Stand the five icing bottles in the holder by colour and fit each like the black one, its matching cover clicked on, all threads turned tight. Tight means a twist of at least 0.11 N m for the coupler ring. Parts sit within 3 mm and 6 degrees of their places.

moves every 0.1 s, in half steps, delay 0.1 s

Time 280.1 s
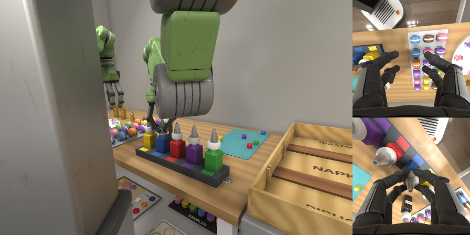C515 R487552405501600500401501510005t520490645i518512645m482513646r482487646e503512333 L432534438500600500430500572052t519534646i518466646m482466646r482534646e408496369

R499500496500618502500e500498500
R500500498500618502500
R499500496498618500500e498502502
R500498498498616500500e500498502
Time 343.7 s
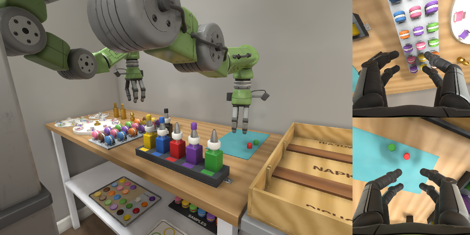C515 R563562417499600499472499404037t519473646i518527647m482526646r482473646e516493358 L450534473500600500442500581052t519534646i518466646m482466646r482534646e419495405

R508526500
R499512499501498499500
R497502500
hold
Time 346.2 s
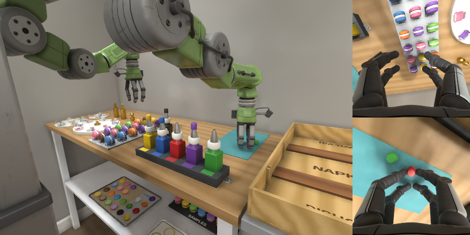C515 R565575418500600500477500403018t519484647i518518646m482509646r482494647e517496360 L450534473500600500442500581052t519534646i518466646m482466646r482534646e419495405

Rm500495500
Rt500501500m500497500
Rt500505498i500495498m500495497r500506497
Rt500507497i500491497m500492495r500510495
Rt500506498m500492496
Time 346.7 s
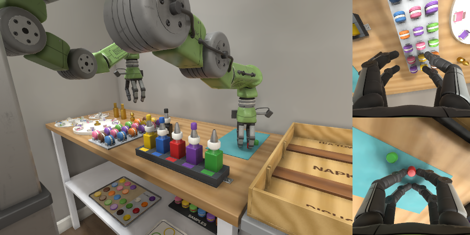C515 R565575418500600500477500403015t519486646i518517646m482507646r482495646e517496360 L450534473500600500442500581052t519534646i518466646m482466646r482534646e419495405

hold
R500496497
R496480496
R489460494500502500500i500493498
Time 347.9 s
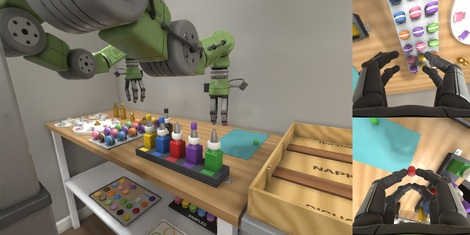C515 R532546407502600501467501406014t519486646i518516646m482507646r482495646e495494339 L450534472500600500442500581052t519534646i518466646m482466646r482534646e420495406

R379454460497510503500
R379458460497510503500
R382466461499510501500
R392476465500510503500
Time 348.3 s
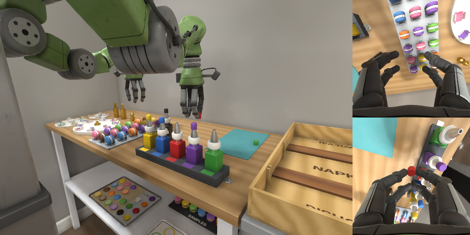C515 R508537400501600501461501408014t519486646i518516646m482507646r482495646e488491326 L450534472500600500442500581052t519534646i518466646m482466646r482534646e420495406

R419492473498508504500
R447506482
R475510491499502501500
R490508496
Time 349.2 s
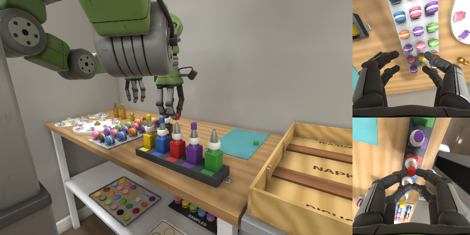C515 R496537396500600500457500410014t519486646i518516646m482507646r482495646e488493321 L450534473500600500442500581052t519534646i518466646m482466646r482534646e420495406

R499518501
R499524501e500524503 Le500498500
R499522499
R500514497
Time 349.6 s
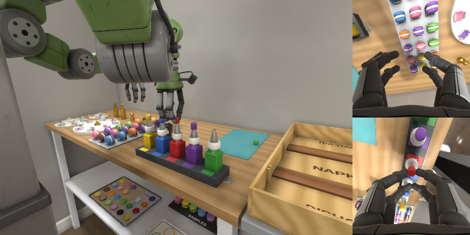C515 R496542396500600500457500410014t519486646i518516646m482507646r482495646e488496322 L450534473500600500442500581052t519534646i518466646m482466646r482534646e420495406

hold
hold
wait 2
Rt500504499i500494499m500494498r500507498
R500496497t500501499i500498499m500498499r500502499
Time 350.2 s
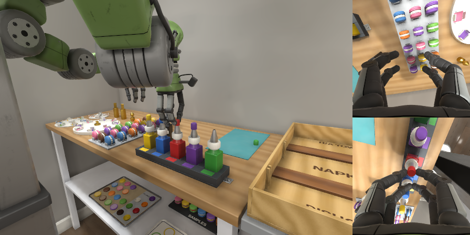C515 R496542396500600500457500410014t519486646i518516646m482507646r482495646e488497321 L450534473500600500442500581052t519534646i518466646m482466646r482534646e420495406

Rt500499500i500501500m500501500r500499500
Rt500499500m500501500
R499498499t500498500i500502500m500502500r500498500
R499494499t500497500i500503500m500502500r500497500
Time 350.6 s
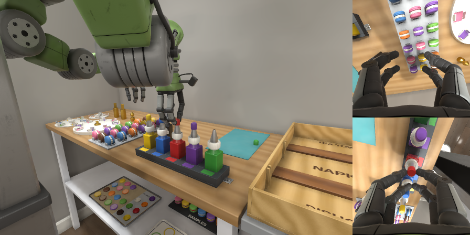C515 R496542396500600500457500410017t519484646i518518646m482509646r482494647e488496321 L450534473500600500442500581052t519534646i518466646m482466646r482534646e420495406

R499484499t500494500i500506500m500507500r500493500
R497476497m500511500r500486500
R500478497t500498500i500503500
R500486497i500499500
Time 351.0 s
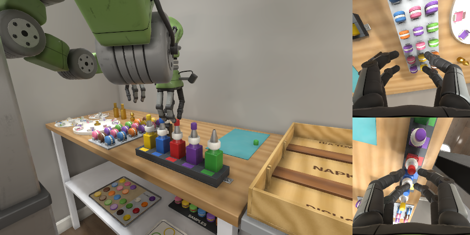C515 R496538396500600500457500410028t519479647i518523646m482516646r482485647e488494322 L450534473500600500442500581052t519534646i518466646m482466646r482534646e420495406

R500494497
R499496499
hold
hold
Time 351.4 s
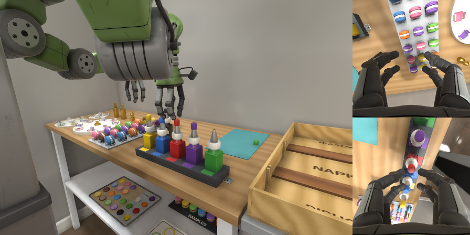C515 R496537396500600500457500410026t519479646i518521646m482521646r482479647e488494322 L450534473500600500442500581052t519534646i518466646m482466646r482534646e420495406

hold
Rt500505500i500496500m500495500r500505500
R499500496
Rt500505500i500496500r500505500e500508503
Rt500505500i500496500m500495500r500505500
Rt500505500i500496500m500495500r500505500
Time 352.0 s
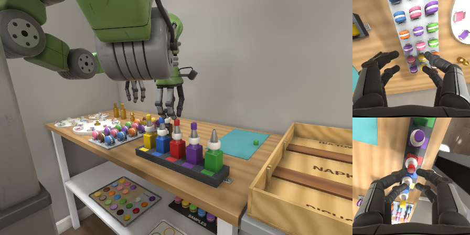C515 R496537396500600500457500410017t519484646i518518646m482516646r482484647e488495322 L450534473500600500442500581052t519534646i518466646m482466646r482534646e420495406

Rt500505500i500496500m500495500r500505500
Rt500505500i500496500m500495500r500505500
Rt500505500i500496500m500495500r500505500
Rt500505500i500496500m500495500r500505500
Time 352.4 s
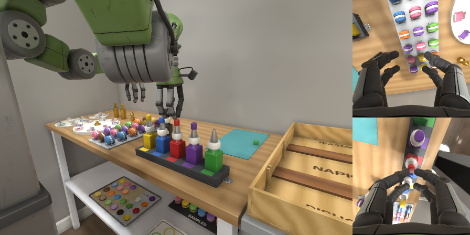C515 R496537396500600500457500410006t519491647i518513646m482510647r482489647e488495322 L450534473500600500442500581052t519534646i518466646m482466646r482534646e420495406

Rt500504500i500496500m500495500r500505500
Rt500503500i500496500m500496500r500504500
Ri500496500
Ri500495500r500503499
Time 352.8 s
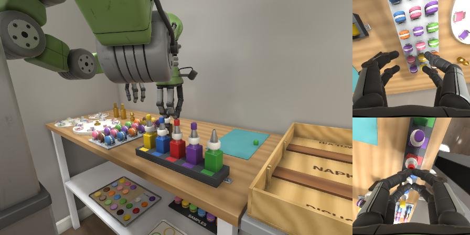C515 R496537396500600500457500410000t519495647i518509647m482507647r482493648e488495322 L450534473500600500442500581052t519534646i518466646m482466646r482534646e420495406

Ri500497500
R499500499t500513494i500483491m500481490r500520490
R499508499500500503500t500508496i500491495m500488494r500512494
R499514499t500504499i500496498m500494498r500507498
R500518497t500503498r500506497
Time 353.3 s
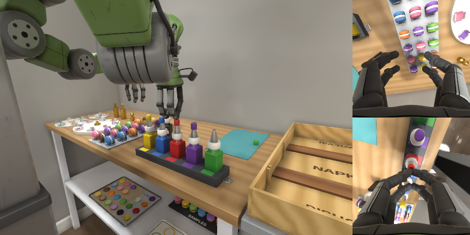C515 R496538396499600500457500410000t519497646i518508646m482506647r482494647e488496322 L450534472500600500442500581052t519534646i518466646m482466646r482534646e420495406

R499524496t500509495i500486493m500484492r500516492
R500530494500500500500t500525484i500464476m500462473r500538473
R500536494t500536471i500451456m500449450r500550451
R500534494t500537469i500450453m500449447r500551447
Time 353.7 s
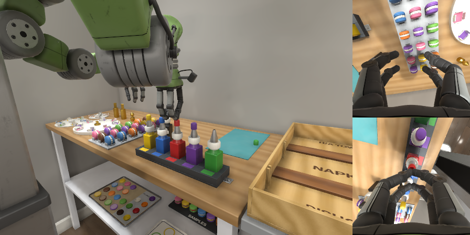C515 R496539397501600502457502410000t519498644i518507644m482505647r482496646e488497322 L449534472500600500442500581052t519534646i518466646m482466646r482534646e420495406

Ri500450454
Rt500536471i500450455r500550448
hold
Rt500535472i500451456m500450449r500550449
R499524493t500523483i500462472m500461467r500539467
R500516494498500504500t500497498i500491495m500492492r500508492
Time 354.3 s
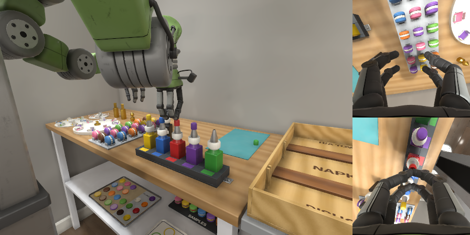C515 R496539397502600501457502410000t519499644i518507644m482505646r482496646e488497322 L449534472500600500442500581052t519534646i518466646m482466646r482534646e420495406

R500508497500500503500t500477502i500516502m500519500r500481500e500512497
R500498500501500501500t500476503i500520503m500521501r500478501e500512500
R500492500i500521504e500508503
R499492499i500519504m500511501e500504500
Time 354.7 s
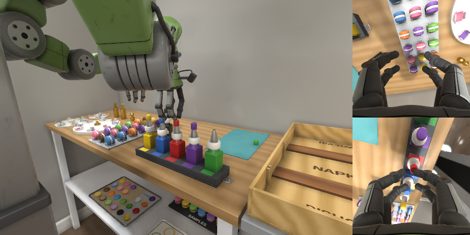C515 R496538397501600501457501410027t519476646i518519645m482522646r482478646e488498323 L450534473500600500442500581052t519534646i518466646m482466646r482534646e420495406

R499486496i500514502e500498503
R500476497i500510502e501494504
R508472500i500500501e501492510
R522476506500502500500i500496500e501494516
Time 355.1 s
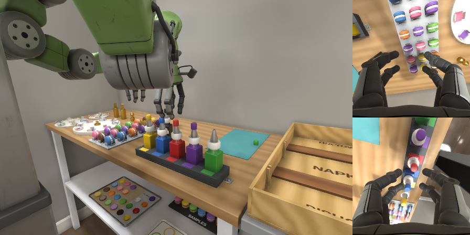C515 R496535397501600501457501410043t519474646i518533647m482526646r482474647e488497324 L450534472500600500442500581052t519534646i518466646m482466646r482534646e420495406

R552486517i500494499
R583500529500504500500
R604516536500504500500
R612528539500504500500i500499500
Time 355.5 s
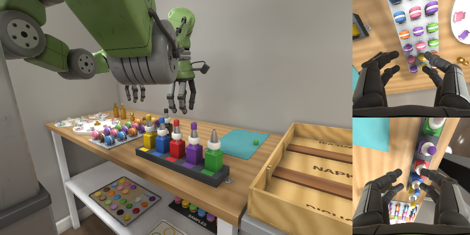C515 R511534403500600501455501411037t519474646i518527646m482526646r482474647e490497332 L450534472500600500442500581052t519534646i518466646m482466646r482534646e420495406

R615536539500504500500
R614538538501504499500
R612540537501504499500
R611544538501504499500
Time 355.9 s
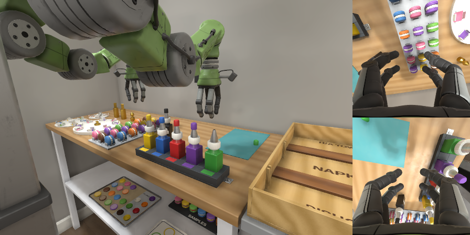C515 R534542411499600500452499412037t519474646i518527647m482526646r482474647e499499346 L450534473500600500442500581052t519534646i518466646m482466646r482534646e420495405

R611546538502504496500
R609548539502504496500
R608550538501504499500
R605554538501504499500
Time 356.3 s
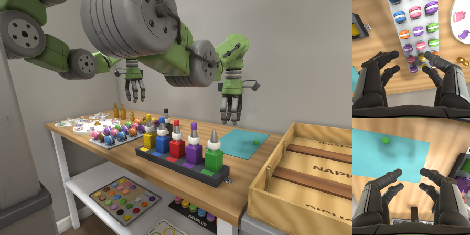C515 R557552419498600499450499413037t519474646i518526647m482526646r482474647e512500358 L450534473500600500442500581052t519534646i518466646m482466646r482534646e420495405

R595558533503504497500
R580558529503504497500
R553550518
R529538511
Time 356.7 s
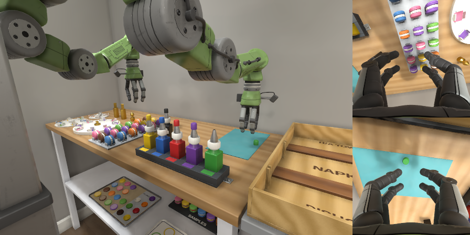C515 R574564425498600499448498415037t519474646i518526647m482526646r482474647e524497367 L450534473500600500442500581052t519534646i518466646m482466646r482534646e419495405

R511524503
R500510500
hold
R497500500
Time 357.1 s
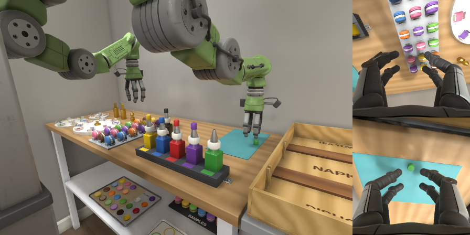C515 R575567426499600500448499415037t519474646i518526647m482526646r482474647e525498368 L450534472500600500442500581052t519534646i518466646m482466646r482534646e419495405

hold
hold
R499508499t500502500i500497500m500498500r500503500
R497516500t500504500i500495500m500495500r500505500
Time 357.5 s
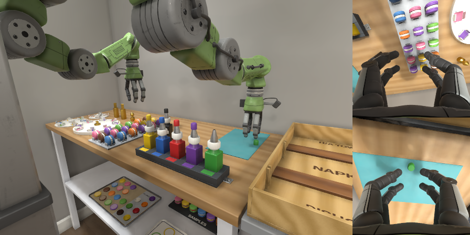C515 R576568426499600500448500415036t519474646i518526647m482526646r482474647e525498368 L450534473500600500442500581052t519534646i518466646m482466646r482534646e419495405

R496524498r500505500
R497528497t500504500i500495500m500495500r500505500
R497528497t500504500i500495500m500495500r500505500
R499522499t500504500i500495500m500495500r500505500
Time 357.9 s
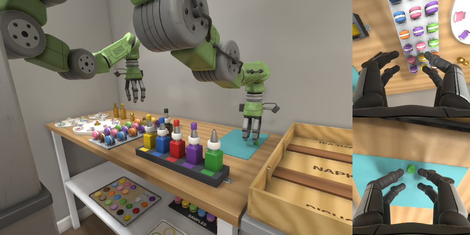C515 R575574426499600500448500415025t519479646i518520647m482520646r482480647e525499368 L450534472500600500442500581052t519534646i518466646m482466646r482534646e419495405

R500514500t500504500i500495500m500495500r500505500
R500508497t500504500i500495500m500495500r500505500
Rt500504500i500495500m500495500r500505500
Rt500504500i500495500m500495500r500505500
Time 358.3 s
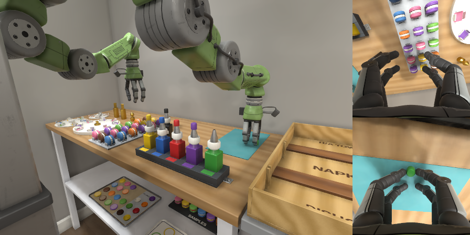C515 R575576426499600500448500415016t519483646i518516647m482515647r482486647e526499369 L450534473500600500442500581052t519534646i518466646m482466646r482534646e419495405

Rt500499500i500501500m500495500r500505500
Ri500501499m500495500r500505500
Rm500495500r500505500
Rm500495500r500505500
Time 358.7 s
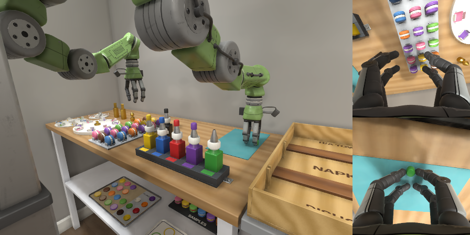C515 R575576426499600500448500415018t519482647i518516646m482509647r482491647e526499368 L450534473500600500442500581052t519534646i518466646m482466646r482534646e419495405

Rm500495500r500505500
Rt500503499i500495499m500496498r500504498
Rt500503500i500498500m500497499r500503499
Rt500504500i500496500
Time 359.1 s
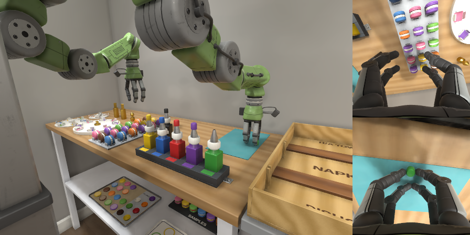C515 R575576426499600500448500415016t519483646i518515646m482507647r482494647e526499368 L450534473500600500442500581052t519534646i518466646m482466646r482534646e419495405

Rt500502499i500497499m500495498r500506498
Rt500504498i500492497m500490496r500510496
hold
Rt500506498i500492497m500490496r500510496
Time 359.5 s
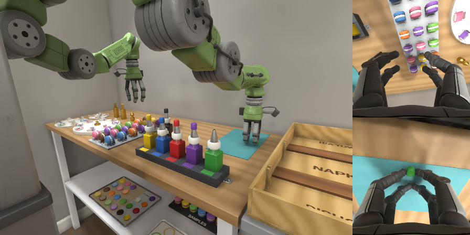C515 R575576426499600500448500415015t519483646i518514646m482506647r482494647e526499368 L450534472500600500442500581052t519534646i518466646m482466646r482534646e419495405

R499496499m500490496
R497480497500502497500
R493460493500504497500
R481430480500514500500
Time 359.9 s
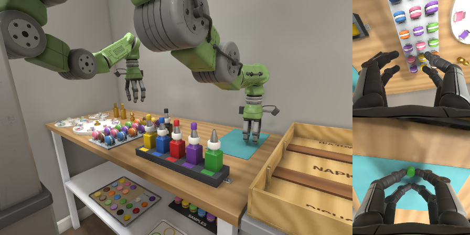C515 R575572426501600500447501415014t519484646i518514646m482506647r482495647e524500367 L450534473500600500442500581052t519534646i518466646m482466646r482534646e419495405

R464410462499528501500
R446408444499542501500
R431418428499554501500
R421432418499564501500
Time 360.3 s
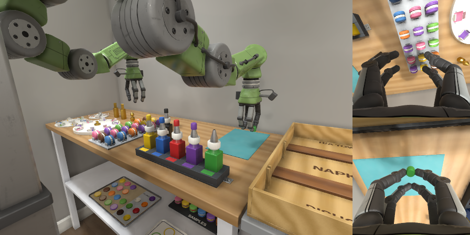C515 R565554416501600501426501433014t519484646i518514646m482506647r482494647e515502357 L450534472500600500442500581052t519534646i518466646m482466646r482534646e419495405

R417442413499568501500
R414450410497570503500
R413452412498570504500
R413454412498570504500
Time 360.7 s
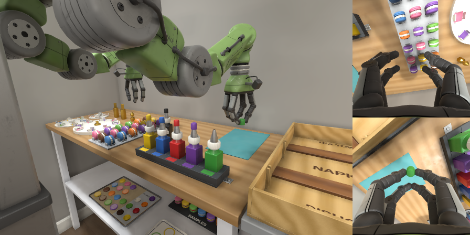C515 R548543398501600501403501475014t519484646i518514646m482506647r482494647e501504341 L450534472500600500442500581052t519534646i518466646m482466646r482534646e420495405

R414458410497570503500
R419466415497566503500
R428476425497560503500
R446494444497544503500e455474444 Le500502500
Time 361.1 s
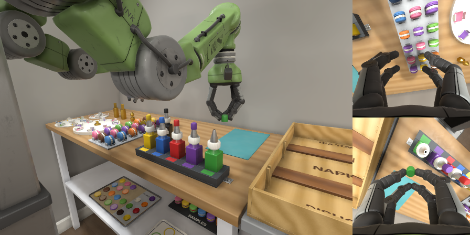C515 R532535381501600501402501521014t519484646i518514646m482506647r482494647e487502324 L450534472500600500442500581052t519534646i518466646m482466646r482534646e420495406

R465508464497528503500
R483512483499514501500
R494508494
R499504499499500501500
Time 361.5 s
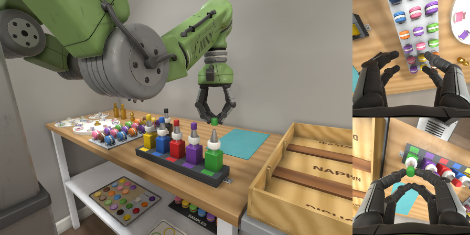C515 R527537376501600500406501533014t519484646i518514646m482506647r482494647e483500319 L450534472500600500442500581052t519534646i518466646m482466646r482534646e420495406

hold
hold
hold
hold
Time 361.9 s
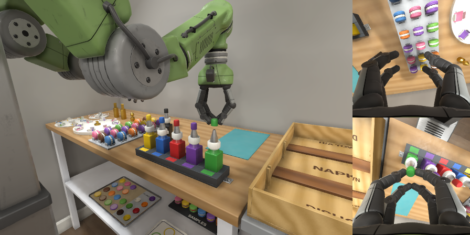C515 R527537376500600499406500533014t519484646i518514646m482506647r482494647e483500319 L450534472500600500442500581052t519534646i518466646m482466646r482534646e420495406

R500508497
R500518500
R500522500503500500500
R499522499
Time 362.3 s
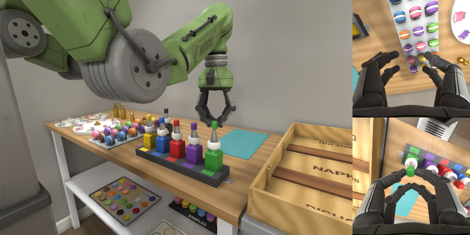C515 R527540377500600500406500533014t519484646i518514646m482506647r482494647e483503319 L450534473500600500442500581052t519534646i518466646m482466646r482534646e420495406

hold
R499504499
hold
hold
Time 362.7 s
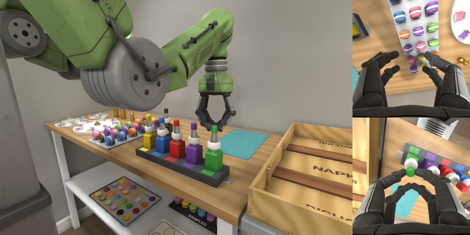C515 R527542377500600500406500533014t519484646i518514646m482506647r482494647e483504319 L450534472500600500442500581052t519534646i518466646m482466646r482534646e420495406

R500500497t500509497i500487495m500485493r500516493
R500502497t500522489i500469483m500467479r500533478
R499506499t500535479i500453465m500453459r500547458
R497510497t500539472i500449455m500449448r500551447
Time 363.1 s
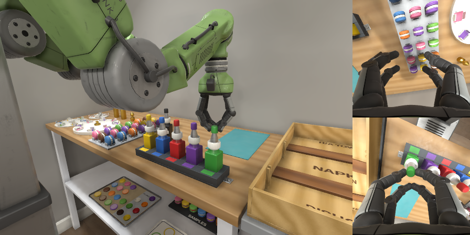C515 R528543377500600500406500533012t519485646i518513646m482505646r482496647e483505319 L450534473500600500442500581052t519534646i518466646m482466646r482534646e420495406

R497516497i500449455
R499520499
R499522499t499537475i500449457
R497526497t499537474
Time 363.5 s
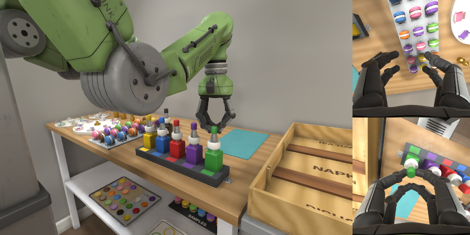C515 R528544377500600500406500533010t519487644i518513645m482504646r482496646e483506319 L449534472500600500442500581052t519534646i518466646m482466646r482534646e420495406

hold
hold
hold
hold
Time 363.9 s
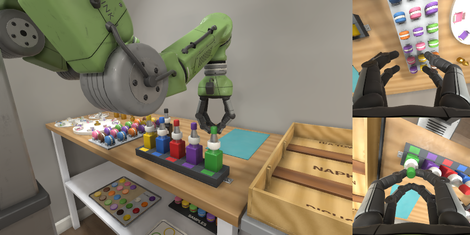C515 R527544377501600500406500533010t518487644i518513644m482504646r482496646e483506319 L449534472500600500442500581052t519534646i518466646m482466646r482534646e420495406

hold
R499516496t500529483i500458472m500457465r500543464
R500510497t500511495i500483493m500483491r500518491
R500504497t500499500i500500501m500500501r500500501
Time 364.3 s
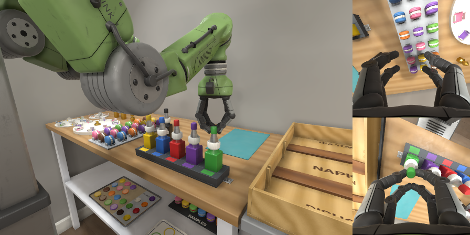C515 R527544377500600500406500533011t518486644i518513645m482505646r482496647e483506319 L449534472500600500442500581052t519534646i518466646m482466646r482534646e420495406

R500500497501500499500t500499500m500501500r500499500
R500496497t500499500i500501500m500501499r500499499
R500492497t500499500m500501499r500499499
R500484497t500494500i500505499m500506499r500494499
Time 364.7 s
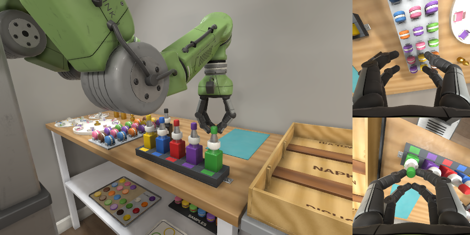C515 R528543377501600500406500533016t518484645i518516646m482508647r482493647e483505319 L450534473500600500442500581052t519534646i518466646m482466646r482534646e420495406

R499474499t500485501i500513500m500517500r500483500
R500468506t500479501i500520500m500523500r500476499
R508466517t500485501i500515501m500521500r500479500
R526464542t500494501i500507501m500513500
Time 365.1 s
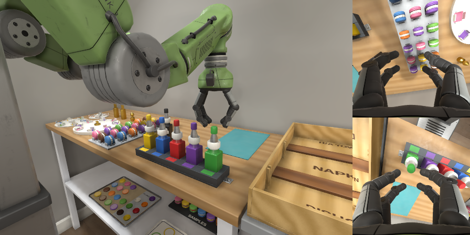C515 R528538378501600500406501533051t518465646i518532646m482527647r482473646e484502320 L450534472500600500442500581052t519534646i518466646m482466646r482534646e420495406

R548462565t500501501
R575464570t500503500
R595472556t500502500
R603482526
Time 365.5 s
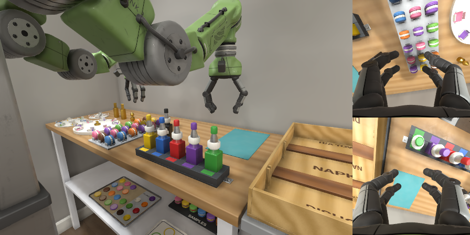C515 R542531391500600500406500533051t518466646i518533647m482533646r482468647e496495335 L450534473500600500442500581052t519534646i518466646m482466646r482534646e420495406

R598490501
R572500486501500499500
R546508484
R521510488
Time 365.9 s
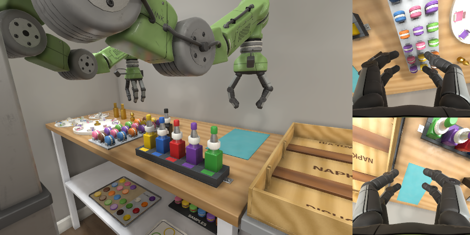C515 R558531391500600500406500533051t518467646i518533647m482533646r482467647e505494341 L450534472500600500442500581052t519534646i518466646m482466646r482534646e420495405

hold
R500502497
hold
hold
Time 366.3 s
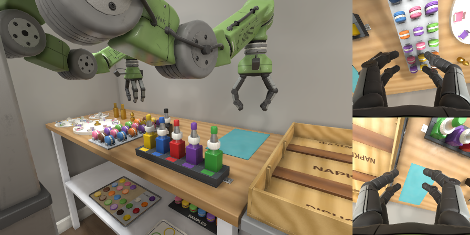C515 R559532390500600500406500533051t518467646i518533647m482533646r482467647e505495341 L450534473500600500442500581052t519534646i518466646m482466646r482534646e420495405

hold
hold
hold
hold
